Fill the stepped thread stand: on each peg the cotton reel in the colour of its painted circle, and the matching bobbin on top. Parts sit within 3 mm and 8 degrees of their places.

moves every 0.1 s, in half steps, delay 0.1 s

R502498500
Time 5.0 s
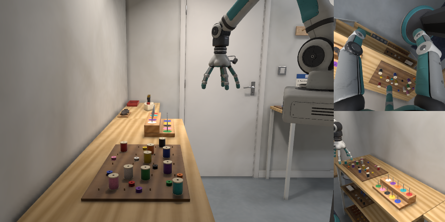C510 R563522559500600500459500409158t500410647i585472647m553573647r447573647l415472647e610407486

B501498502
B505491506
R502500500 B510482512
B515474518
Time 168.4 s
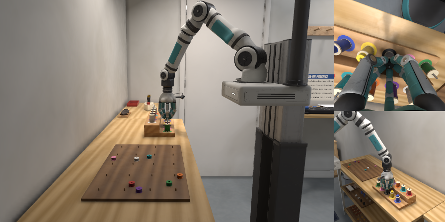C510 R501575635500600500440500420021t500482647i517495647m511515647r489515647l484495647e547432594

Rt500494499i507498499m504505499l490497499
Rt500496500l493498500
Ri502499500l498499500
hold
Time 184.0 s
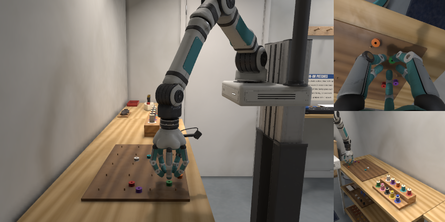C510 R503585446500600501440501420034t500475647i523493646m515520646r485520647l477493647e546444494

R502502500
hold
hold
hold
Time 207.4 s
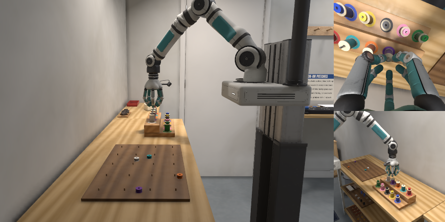C510 R480556620500600501440501420033t500476647i523493647m514520646r485520646l477493646e545424579

R503508394
R503508396
R503508398
R501508396
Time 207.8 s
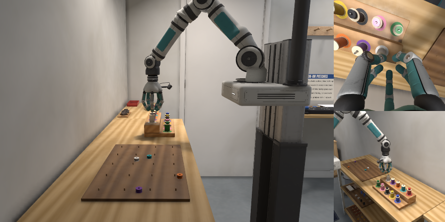C510 R480558596500600501440501420033t500476647i523493647m514520646r485520647l477493646e545421569

R501508396
R501506396
R503506396
R503508398
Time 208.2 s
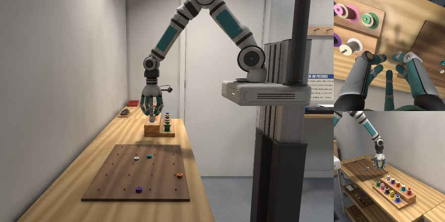C510 R481560572500600501440501420033t500476647i523493647m514520646r485520647l477493646e545419558

R503508398
R503508396
R501508396
R501508398
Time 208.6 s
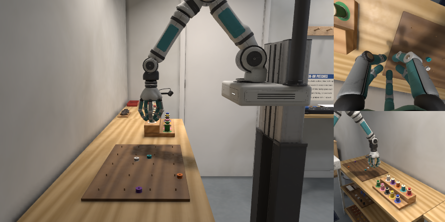C510 R481562549500600501440501420033t500476647i523493647m514520646r485520647l477493646e544419548

R503508398
R503512400
R501518400
R502532406
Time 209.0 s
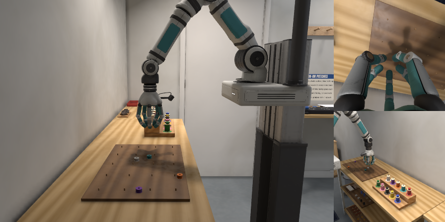C510 R482565526500600501440501420033t500476647i523493647m514520646r485520647l477493646e542422537

R502548414
R502560432
R503566456
R501558478
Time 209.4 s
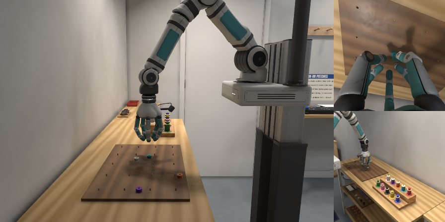C510 R482577508500600501440501420033t500476647i523493647m514520646r485520647l477493646e535431527

R502544492
R504526500
hold
R500498502
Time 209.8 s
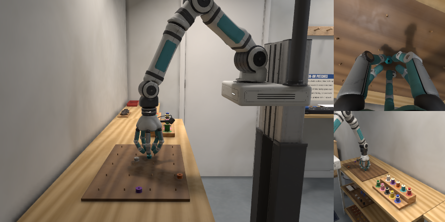C510 R482585506500600500440501420033t500476647i523493647m514520646r485520647l477493646e531436525

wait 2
R502498502
hold
R502498506
hold
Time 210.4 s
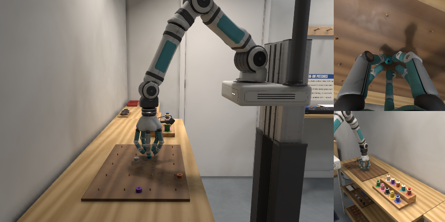C510 R482585506500600500440500420033t500476647i523493647m514520646r485520647l477493646e531436525

hold
hold
R502512502t500503500i496501499m498497500r502497500l503501500
R504524502t500505500i494502499m498496500r503496500l504501500
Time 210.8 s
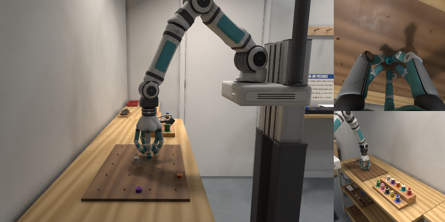C510 R482587506500600500440500420032t500476647i523493647m514520646r486519647l477493646e531436525

R504524502t500505500m498496500
R502516502t500505500i495501500m497496500r503496500l504501500
Rt500505500i496501500m497496500r503496500l504501500
Rt500505500i496501500m497496500r503496500l504501500
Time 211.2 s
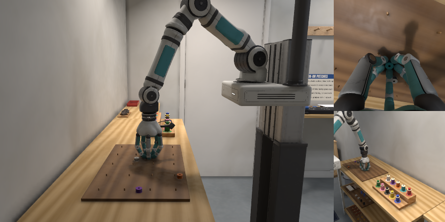C510 R482591506500600500440500420020t500483647i517494647m511515647r489515647l482494646e529439524

Rt500505500i495502500m497496500r503496500l504501500
R502500502t500500499i500501500m498498500r500500499l504502500
Ri500500499m500500499r500500499l503501500
R502498504t500505498i494502497m496495497r504494497l504501498
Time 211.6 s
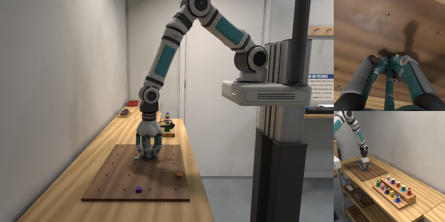C510 R482590506500600500440500420019t500483647i516495647m510514647r489515647l484495647e529439524

R502484508t500509497i489503495m494491495r507490495l508503495
R502466516t500509497m493491495r507490495l509503495
R503460542t500508496i490504495
R502462574l509502495
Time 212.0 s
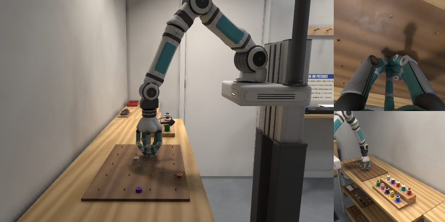C510 R482585511500600500440500420016t500485647i514495647m509513647r490513647l485495647e531434528

R500466594r507491494
R501466602m494491494
R501466604
R501466604
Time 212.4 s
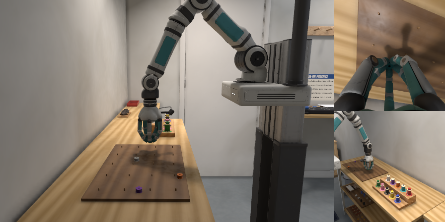C510 R482578532500600500440500420016t500485647i514495647m509513647r490513647l485495646e534428541

R501468604
R501468604
R501468604
R501466604
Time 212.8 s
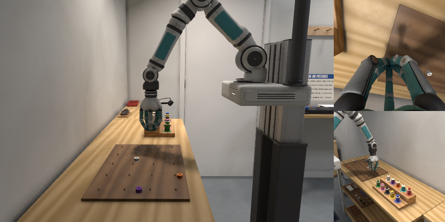C510 R481571556500600500440500420016t500485647i514495647m509513647r490513647l485495646e538424553

R501466604
R501468604
R501468604
R501466604r508492495
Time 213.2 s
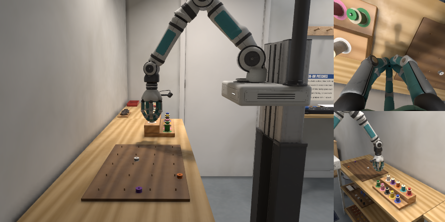C510 R481564579500600500440500420016t500485647i514495647m509513647r490513647l485495646e543421564

R501466604
R501468602
R501468602
R501468602
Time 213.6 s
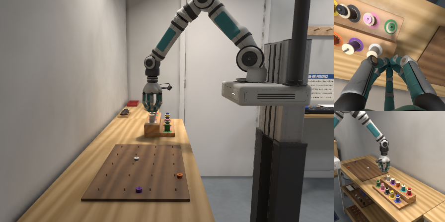C510 R480556602500600500440500420016t500485647i514495647m509513647r490514647l485495646e546422573

R501468604
R501468604
R501468602
R501468602
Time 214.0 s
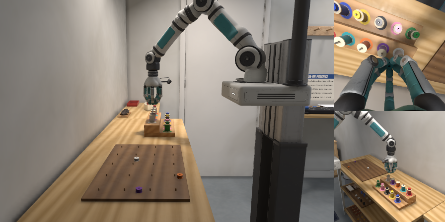C510 R480549625500600500440500420016t500485647i514495647m509513647r490514647l485495646e547424582

R503470602
R503476602
R501494602
R500516598
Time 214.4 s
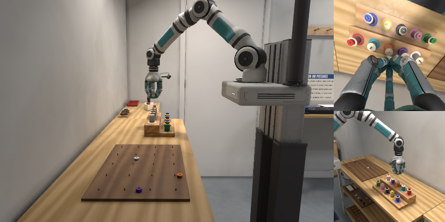C510 R479545648500600500440500420016t500485647i514495647m509513647r490514647l485495646e546431592

R502540574
R501554544
R500550518
R502536504i491505495m495491495l509501495
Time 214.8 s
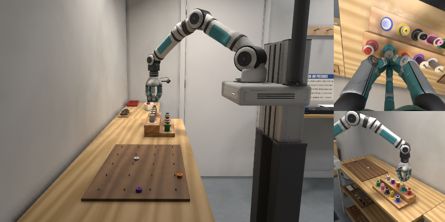C510 R479556660501600499440500420016t500485647i514495647m509513647r490514647l485495646e543441600

R502516498
hold
R502498498
hold
hold
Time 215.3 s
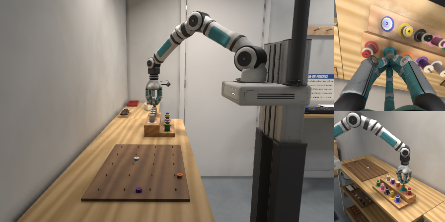C510 R479558660500600500440500420016t500485647i515495647m510513647r490514647l485495646e542442601

hold
R502496496
R502496494
hold
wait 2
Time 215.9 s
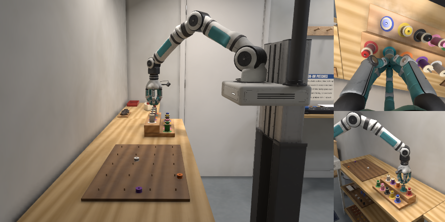C510 R479558660500600500440500420016t500485647i515495647m510513647r490514647l485495646e542442600

R502500498
R502504498
R502508498
R502508498
R504508498
